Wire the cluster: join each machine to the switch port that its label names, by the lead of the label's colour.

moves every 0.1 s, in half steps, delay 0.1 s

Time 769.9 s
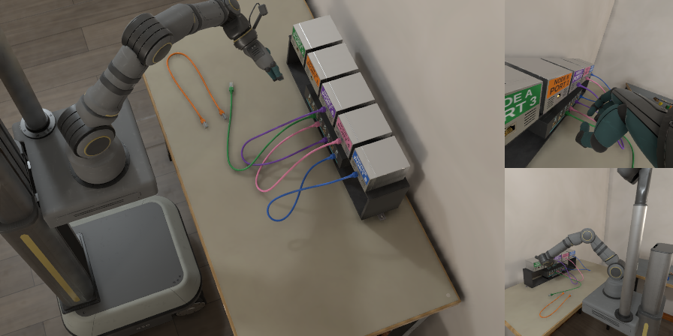C563 R516848499554584498530478407006t514526591i515553592m506536562e442775468

hold
hold
hold
hold
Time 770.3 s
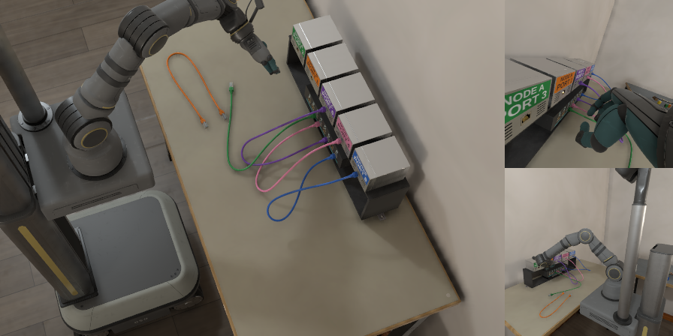C563 R516848499554584498530478407006t514526591i515553592m506536562e441775469

hold
hold
R500500497500502500500t500499500i500501500
R492502497502508499500t500497500i500503500
R482506495503518497500
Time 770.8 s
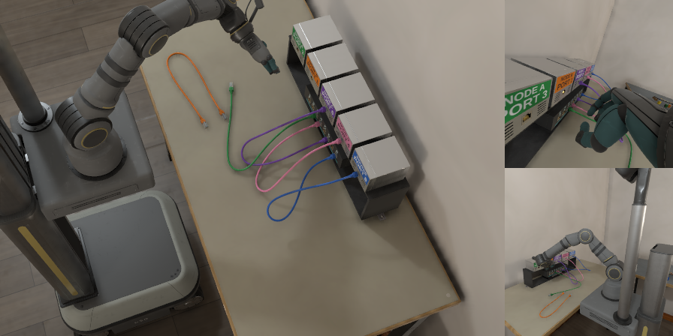C563 R515848500554584497530478407007t514525591i515554592m506536562e441775470

R469512492506530495500
R457518490509542492500
R440524486512554489500
R424526487512564487500
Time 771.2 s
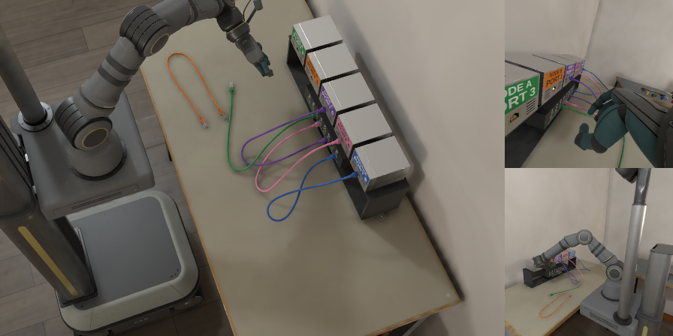C563 R510850498556583490511481402011t514523590i515556592m505536562e442778472

R416530486511570485500
R413530489508570485500
R414534490507570483500
R417540493504570483500
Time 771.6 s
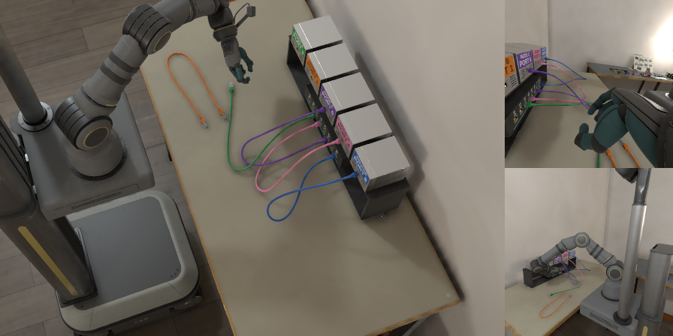C563 R495855496556579473470489405011t514523591i515556592m505536562e442782477

R422552497503572482500
R429564498501570483500
R443574502500564484500
R456576504498556486500
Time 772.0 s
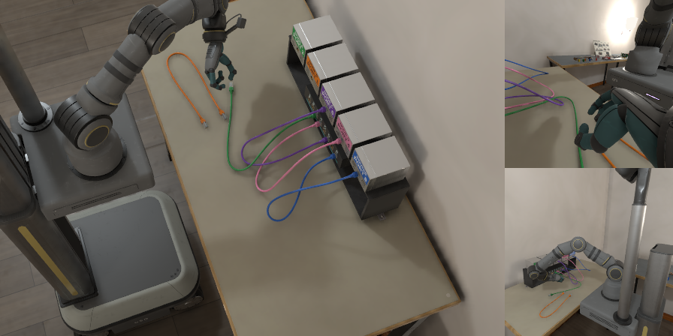C563 R481864495548573452433496426011t514523591i515556592m505536562e445791482

R471568504498544489500
R481554503499532493500
R492532499500518497500
hold
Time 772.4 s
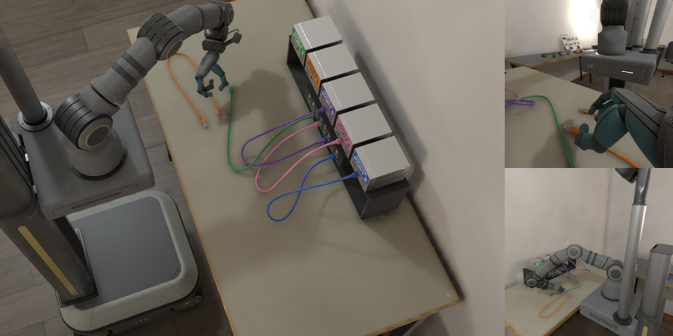C563 R475876495539570439416500446011t514523591i515556592m505536562e447800485

R500502497500502500500
hold
hold
R503512497500502500500t500498500i500502500
R505528496500506500500
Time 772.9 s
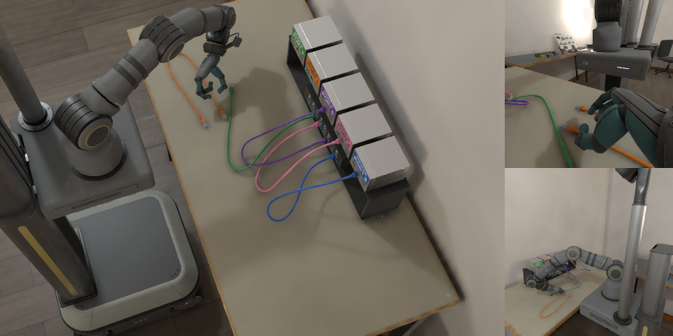C563 R475877495537569439415500448011t514523590i515556592m505536562e448801485

R506542495
R505546493
R505540490
R505530488
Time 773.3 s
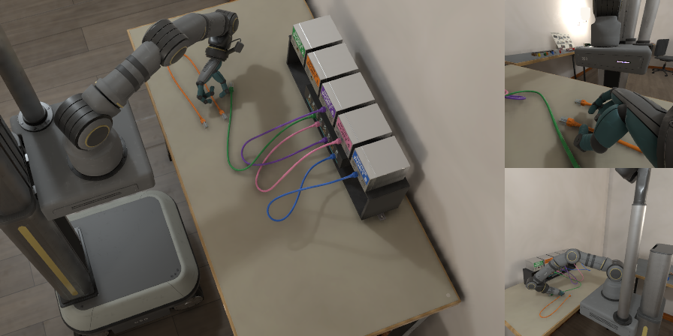C563 R476884494536569437413500450013t514521590i515558592m505536562e449807485

R510518484
R513508478
R514502474
R516500473
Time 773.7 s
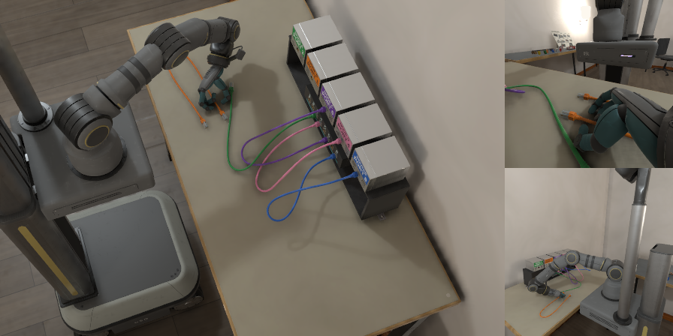C563 R477887492536569437413500450013t514521590i515558592m505536562e450808484

R514498474
R513498478
R508500485
R505500493m499500500
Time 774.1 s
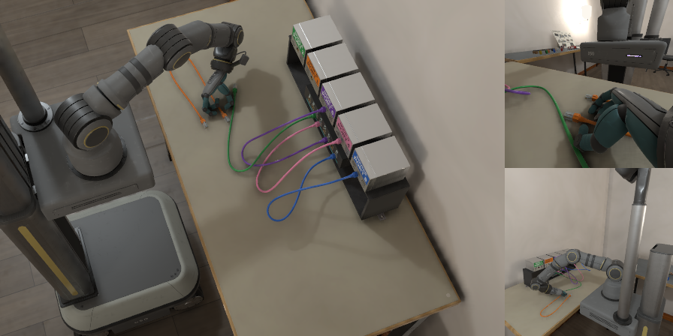C563 R480887488536569438413500450013t514521590i515558592m505536562e451806483

hold
hold
hold
Rt500505500i500495500
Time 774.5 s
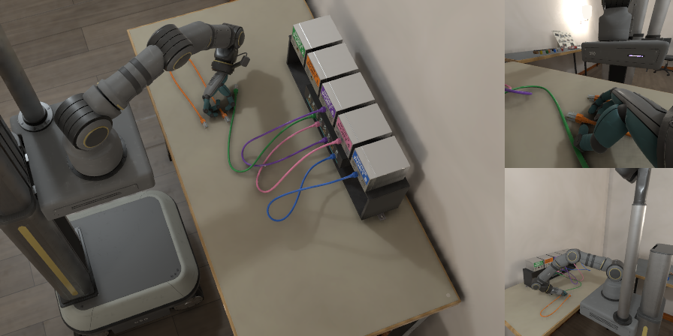C563 R480887487536569438413500450013t514521590i515558592m505536562e451806482

Rm501500500
Ri500495500
Ri500495500
Ri500495500
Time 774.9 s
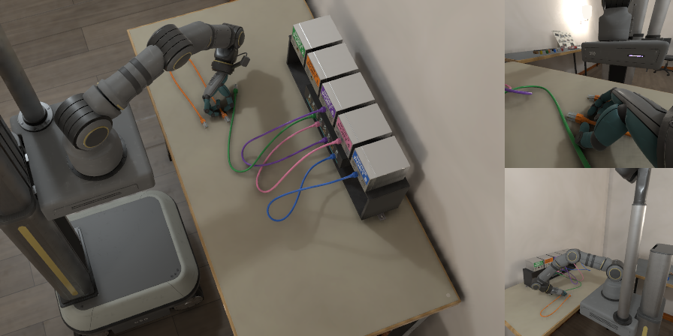C563 R480887487536569438413500450006t514526591i515553592m505536562e451806482

Rt500501500i500495500
Rt501502500i501495500
Rt501503500i501495500
Rt500504500i501495500
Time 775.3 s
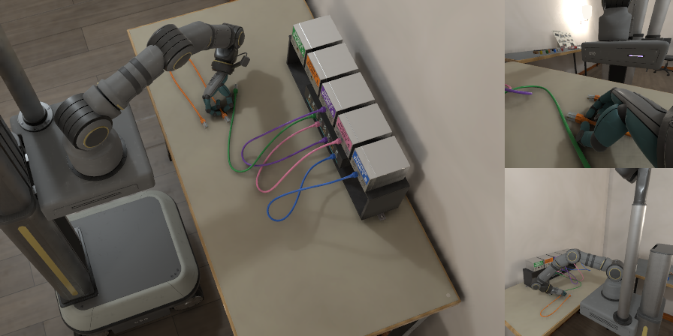C563 R480887487536569438413500450002t515527591i516547592m506536562e451806482

Rt500504500i500499500
Rt500505497i501494496
Rt502517489i503483487m500500498
Rt504525480i506476477m500500497
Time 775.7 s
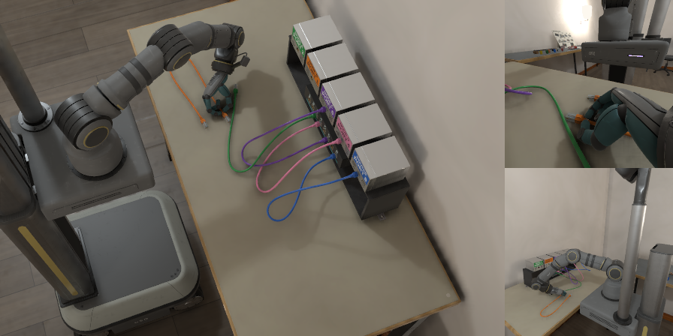C563 R480887487536569438413500450000t515530591i516545592m506536562e451806482

Rt505528477i507474474
R500496497m500500497
R500490497m500500497
R500482497t505528476i507473472
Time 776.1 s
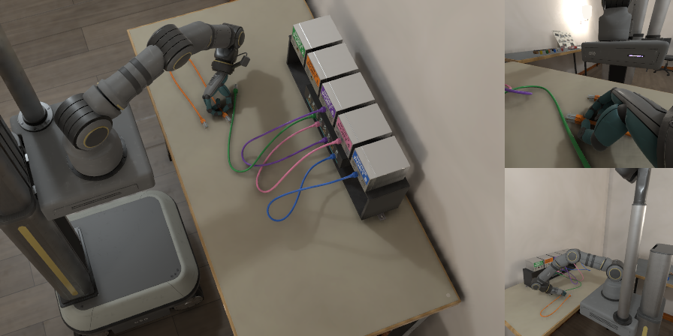C563 R480887487536569438413500450000t514531591i516546593m506537558e451806482

R502474499m500500497
R500474500
hold
Rm500500498
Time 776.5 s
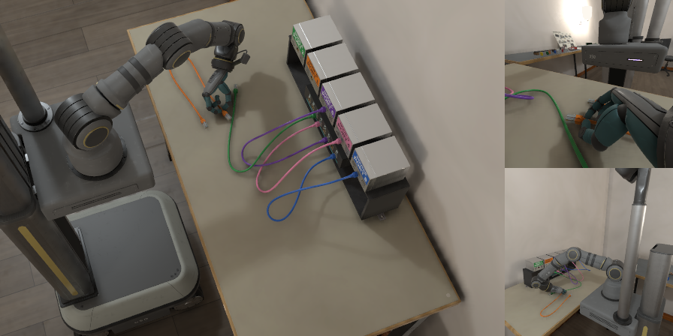C563 R480883487536569438413500450000t514531591i516546593m506537555e451803482

hold
hold
R507484496500496500500m500501499
R516464494499490498500
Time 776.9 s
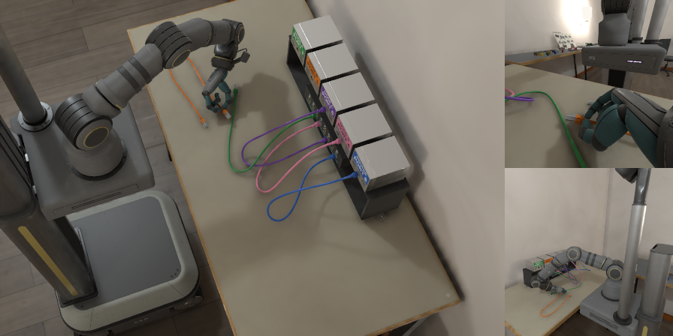C563 R480882487536569438414500450000t514531591i516546593m506537553e451802482

R527438492497482497500
R535416491497476497500
R541392486496466495500
R542376479495456494500
